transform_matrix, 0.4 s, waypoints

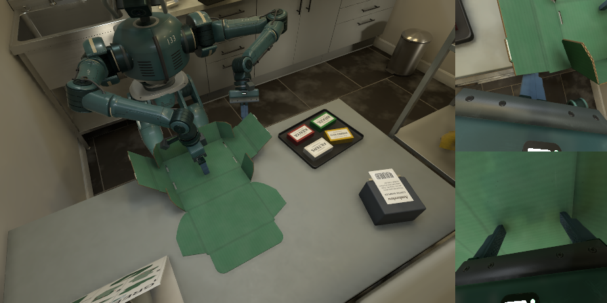R 526 -24 816, 0 14 -99, -100 0 0, 100. L 455 200 847, 52 -24 -82, -41 -91 1, 0. Base. Camera 1105 -164 1542, -60 26 -76, 45 89 -5
right matrix: -0.002 -1.000 0.001 0.526 -0.991 0.002 0.136 -0.024 -0.136 -0.001 -0.991 0.816; gripper: 0.100
left matrix: 0.747 -0.410 0.524 0.455 -0.332 -0.912 -0.241 0.200 0.576 0.006 -0.817 0.847; gripper: 0.000
base: 0.000 0.000 0.000

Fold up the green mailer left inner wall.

right matrix: 0.006 -1.000 -0.006 0.525 -0.991 -0.007 0.136 -0.024 -0.136 0.005 -0.991 0.803
left matrix: 0.747 -0.410 0.524 0.458 -0.332 -0.912 -0.240 0.152 0.576 0.005 -0.817 0.901
